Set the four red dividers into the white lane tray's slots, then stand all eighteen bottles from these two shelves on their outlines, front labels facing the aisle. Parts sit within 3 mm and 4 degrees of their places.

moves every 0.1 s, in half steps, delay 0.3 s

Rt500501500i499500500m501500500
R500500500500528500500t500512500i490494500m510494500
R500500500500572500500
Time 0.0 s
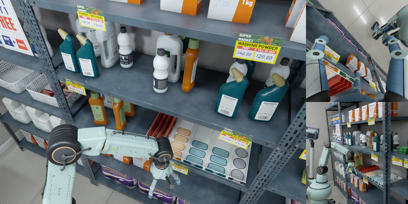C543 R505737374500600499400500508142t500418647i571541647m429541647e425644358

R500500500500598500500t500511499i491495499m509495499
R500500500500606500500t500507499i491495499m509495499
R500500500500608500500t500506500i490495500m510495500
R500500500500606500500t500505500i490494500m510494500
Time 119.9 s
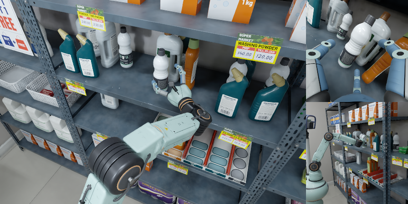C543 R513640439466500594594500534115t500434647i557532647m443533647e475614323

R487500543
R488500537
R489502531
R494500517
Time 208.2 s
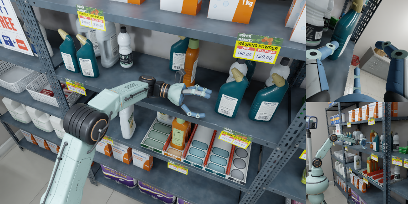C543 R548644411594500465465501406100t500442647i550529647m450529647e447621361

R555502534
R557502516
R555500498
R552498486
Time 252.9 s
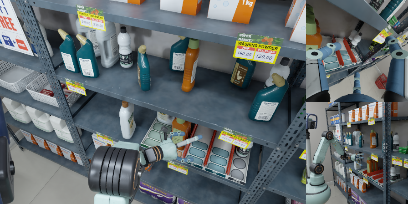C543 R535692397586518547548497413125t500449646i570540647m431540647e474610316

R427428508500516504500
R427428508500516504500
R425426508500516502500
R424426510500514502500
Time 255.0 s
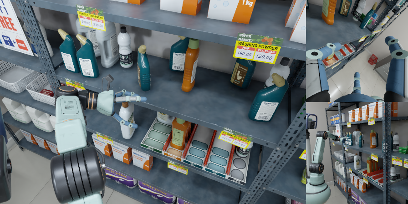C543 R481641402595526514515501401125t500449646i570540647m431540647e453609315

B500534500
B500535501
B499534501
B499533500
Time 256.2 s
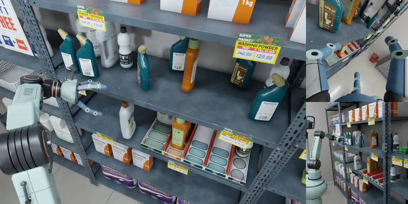C543 R445641418595526515515501401125t500449646i570540647m431540647e418609331

R521500514
R536500534
R552502554
R567502566
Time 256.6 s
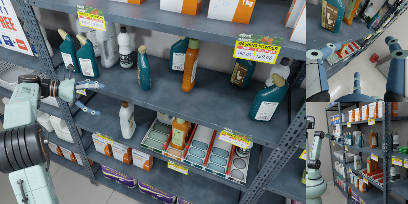C543 R443641419595526515515501401125t500449646i570540647m431540647e417609331

R573500568
R569500564500500498500
R553500550
R535500534
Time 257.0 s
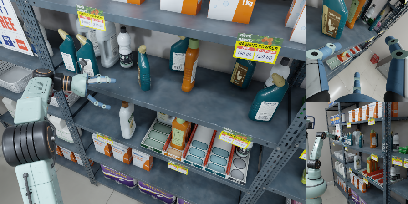C543 R455641429595526514515501401125t500449646i570540647m431540647e419613338

R518498518
R506500505
hold
hold
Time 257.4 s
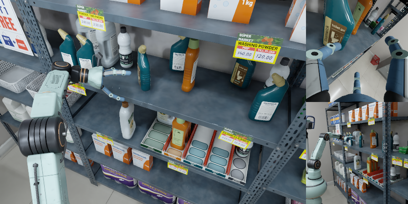C543 R467641441596526514514501401125t500449646i570540647m431540647e421618347

hold
hold
hold
R498500500
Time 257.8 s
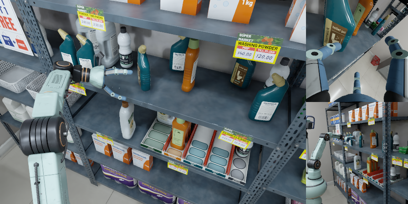C543 R467641441596525514515501401125t500449646i570540647m431540647e422618347

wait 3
Rt500489502i494496501m506496501
Rt500480499i479488505m521488505
Rt500474495i479488505m521488505
Rt500477493i479488503m521488503
Rt500484495i479488501m521488501
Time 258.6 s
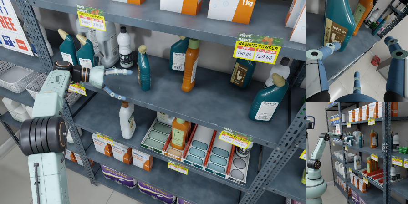C543 R467641441596525514515501401124t500443647i567538647m434538647e421618347

Rt500491498i479488499m521488499
Rt500494499i480488497m520488497
Rt500495499i482489496m518490496
Rt500494499i487493496m512493496
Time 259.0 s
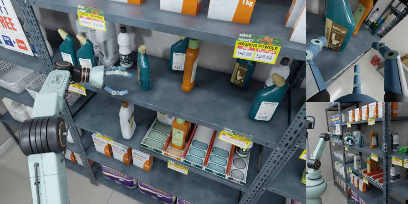C543 R467641441596525514515501401101t500416641i540523651m460523652e421618347

Rt500494499
Rt500494499
Rt500493498
Rt500492496
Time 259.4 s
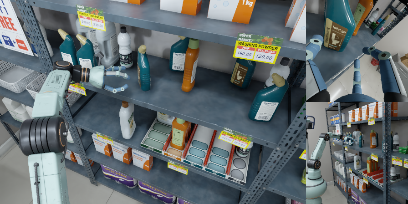C543 R467641441596525514515501401075t500409639i520512647m480512647e421618347

Rt500491495
Rt500491494
Rt500492495
R502500502t500493495
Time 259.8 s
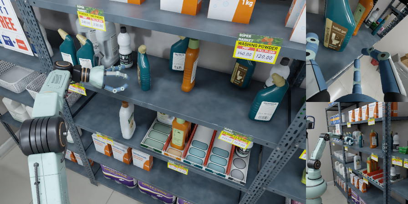C543 R467641441596525514515501401079t500400636i518511647m481511647e421618347

R515500512t500494495
R528500523502498500500t500497497
R539502532t500499499
R544502535500496500500
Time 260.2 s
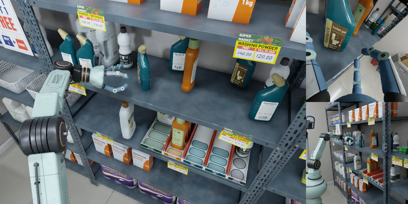C543 R468641442596525514515501401086t500390629i518511647m481511647e422618348

R547502531t500499499
R548500523t500500499
R547500515
R541500511
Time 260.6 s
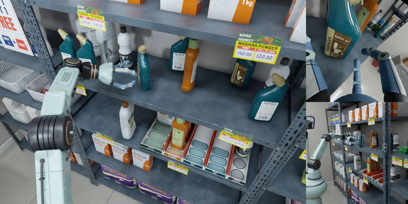C543 R476641449595525516516501401087t500388628i518511647m481511647e424622352

R538500506t500499499
R530500505t500498499
R518500502
Rt500499500
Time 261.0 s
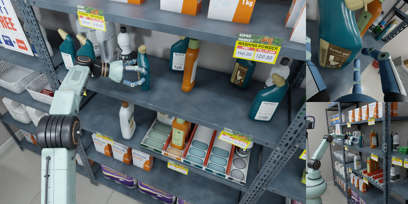C543 R486641452595525516516501401086t500389628i518511647m481511647e428624355

Rt500501501
hold
Rt500511509
Rt500524517
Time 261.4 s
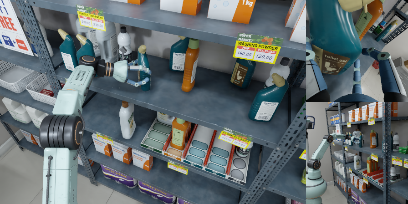C543 R490642452595525516517501401088t500387627i518511647m481511647e430624355

Rt500527517
Rt500533516
Rt500532511i500499500m501496499
Rt500531509i500494499m501490498
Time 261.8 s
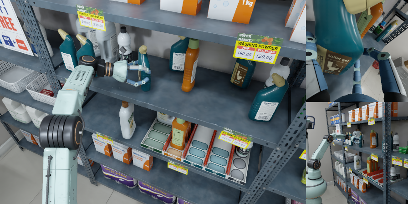C543 R489641452595525517517501401079t500400638i518511647m481511647e429624355

Rt500530507i499487498m502482497
Rt500529505i498480496m506478495
Rt500529504i494478493m509477493
Rt500531504i491477492
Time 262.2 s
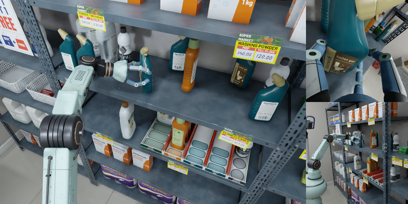C543 R489641452595525517517501401076t500417645i519519648m481521648e429624355

R500500500
hold
hold
R500496500
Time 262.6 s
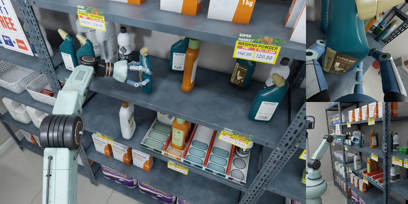C543 R489641452595525516517501401073t500419644i519518648m482520648e429624355

R500494500
R500488498
R500480498
R500472498502500502500
R498470498
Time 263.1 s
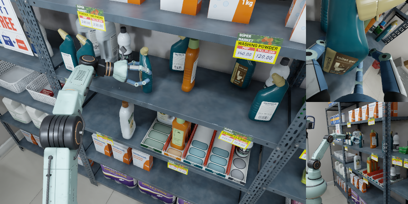C543 R489641452595525516517500401073t500419644i519518648m482520648e429625356

R498478498
hold
hold
R500498500
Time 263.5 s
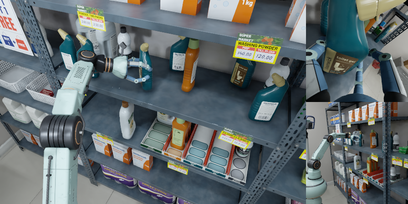C543 R489636452595526516517501401073t500419644i519518648m482520648e429625355

R500498496502498500500
R507498477502496500500
R515496451502492500500
R525496422502488500500
R529498403502486500500
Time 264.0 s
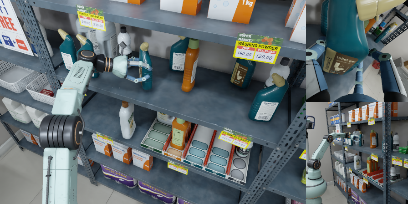C543 R490636452595526517518501402072t500419644i518518648m482520648e430624355

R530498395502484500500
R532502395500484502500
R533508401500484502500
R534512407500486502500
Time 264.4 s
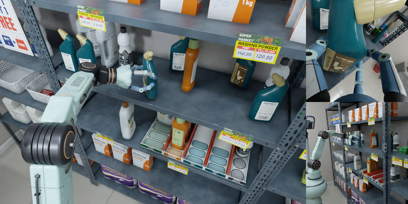C543 R495636434593525527527501404071t500419644i517518648m483518648e432611335

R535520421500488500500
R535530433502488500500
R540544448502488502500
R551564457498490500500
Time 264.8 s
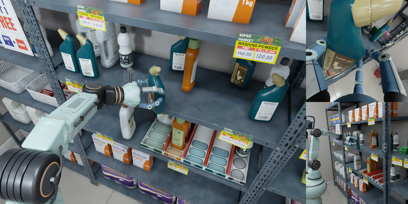C543 R502639413589525538539501408070t500419644i517518648m484518647e432602309

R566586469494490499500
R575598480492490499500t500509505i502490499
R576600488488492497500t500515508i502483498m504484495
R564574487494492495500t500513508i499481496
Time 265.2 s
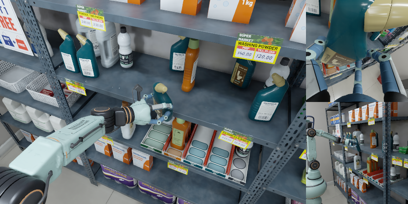C543 R510647401584524549549505413070t500416642i517519647m486513646e430600297

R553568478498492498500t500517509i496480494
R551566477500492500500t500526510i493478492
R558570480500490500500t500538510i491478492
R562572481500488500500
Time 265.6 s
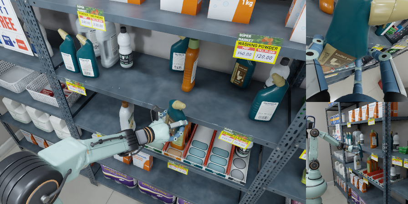C543 R525667398580526554556501417071t500410642i519516648m488511645e434601304

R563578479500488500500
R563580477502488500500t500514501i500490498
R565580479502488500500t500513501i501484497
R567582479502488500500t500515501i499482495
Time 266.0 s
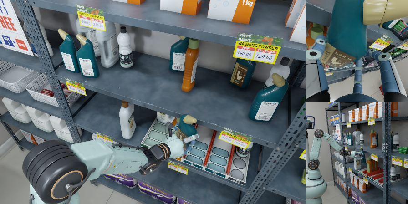C543 R538684393575526560563500422069t500414645i518517648m487512646e444604313

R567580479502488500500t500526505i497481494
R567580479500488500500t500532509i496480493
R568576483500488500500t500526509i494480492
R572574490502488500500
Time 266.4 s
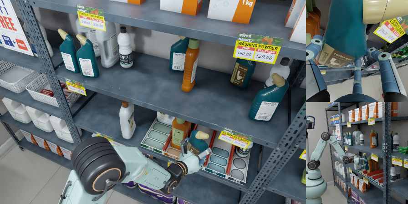C543 R552702389569526567570500428069t500411640i519514647m488510645e464613322

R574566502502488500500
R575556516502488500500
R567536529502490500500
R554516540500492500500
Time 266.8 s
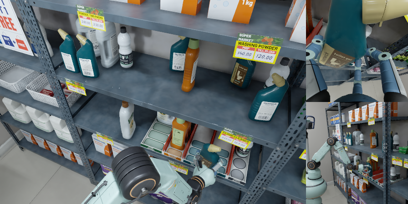C543 R568719386562526574576500435069t500412641i519514647m488510645e485627325

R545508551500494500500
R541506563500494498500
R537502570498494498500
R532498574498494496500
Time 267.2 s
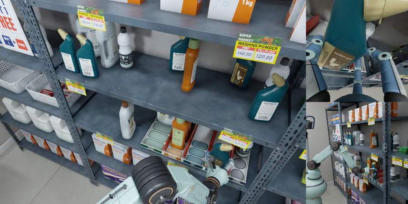C543 R582725393556526579581501442069t500412641i519514647m489510644e496640326

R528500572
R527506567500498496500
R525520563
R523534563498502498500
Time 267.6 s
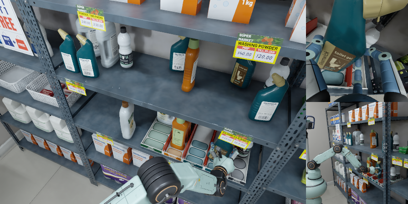C543 R590725408552526582584501446068t500412641i519514647m489510645e500648331

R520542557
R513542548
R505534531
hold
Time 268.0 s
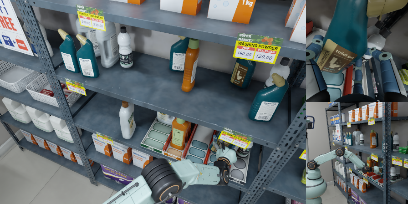C543 R596727420551526582585503447070t500412641i521515648m492511644e502659336

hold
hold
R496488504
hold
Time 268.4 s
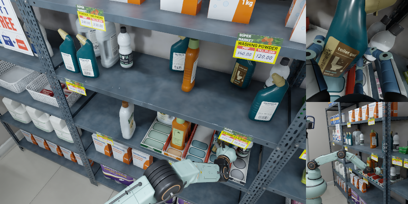C543 R598734424551527582584502446068t500414642i521515647m493513644e504665339

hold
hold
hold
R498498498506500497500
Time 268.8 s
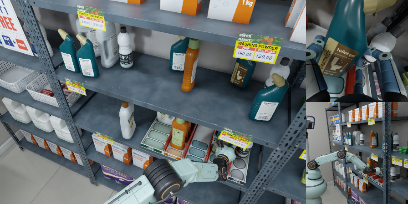C543 R598733425552526581584499446068t500414642i520515647m492513644e503666340

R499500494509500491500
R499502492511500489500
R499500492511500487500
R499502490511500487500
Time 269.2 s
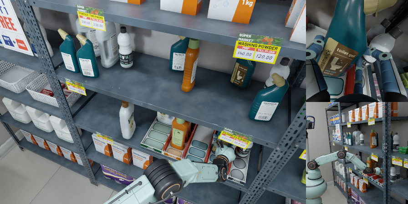C543 R597733425553523582584498446068t500413642i520515647m491512644e503666340

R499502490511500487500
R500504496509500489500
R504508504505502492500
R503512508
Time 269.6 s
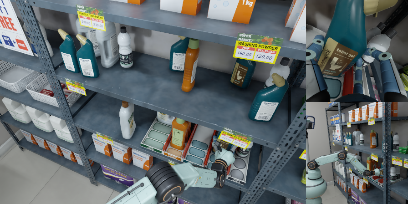C543 R597733423554511583584493446068t500413642i519514647m491512644e505670340

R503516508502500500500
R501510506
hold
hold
